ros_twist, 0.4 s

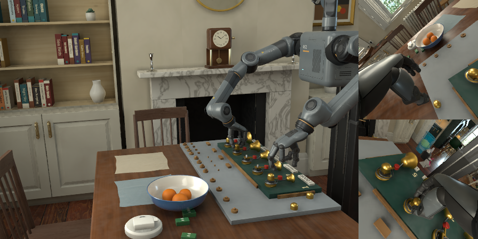R 477 -55 87, 0 0 -100, -94 -33 0, 21, tips 16 27 124, 25 66 125, 6 65 125, -13 40 66. L 474 476 182, 0 0 -100, -100 -4 0, 63, tips 17 -7 124, 27 -86 125, 6 -87 125, -13 -40 67. Base. Camera 1011 1602 654, -14 -96 -24, -99 15 -3

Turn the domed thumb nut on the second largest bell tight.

right_twist: {linear: {x: -0.002, y: -0.002, z: -0.002}, angular: {x: 0.00, y: 0.00, z: -0.71}}
right_gripper: {position: 0.003}
right_thumb: {thumb_x: 0.007, thumb_y: 0.051, thumb_z: -0.020}
right_index: {index_x: -0.003, index_y: -0.020, index_z: -0.010}
right_middle: {middle_x: 0.000, middle_y: -0.018, middle_z: -0.011}
right_ring: {ring_x: 0.000, ring_y: 0.000, ring_z: -0.008}
left_twist: {linear: {x: 0.000, y: 0.000, z: 0.000}, angular: {x: 0.00, y: 0.00, z: 0.00}}
left_gripper: {position: 0.063}
left_thumb: {thumb_x: 0.000, thumb_y: 0.000, thumb_z: 0.000}
left_index: {index_x: 0.000, index_y: 0.000, index_z: 0.000}
left_middle: {middle_x: 0.000, middle_y: 0.000, middle_z: 0.000}
left_ring: {ring_x: 0.000, ring_y: 0.000, ring_z: 0.000}
cmd_vel: {linear: {x: 0.000, y: 0.000}, angular: {z: 0.000}}
